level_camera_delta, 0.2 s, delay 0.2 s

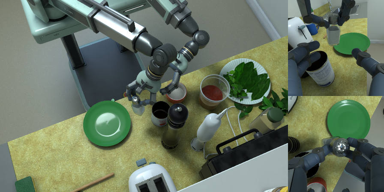R -25 1088 427, -36 89 -28, -80 -14 58, 22, tips 0 -17 143, 12 26 145, -12 19 145. L 49 1110 501, -69 25 -68, -63 24 74, 59, tips 0 38 146, 12 -38 147, -12 -38 147. Camera 2187, 0 93 38, 100 0 0

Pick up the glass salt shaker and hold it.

R500500500500500500485t500526486i500478492m500477490 L466512461498495502501t500500500i500500500m500500500
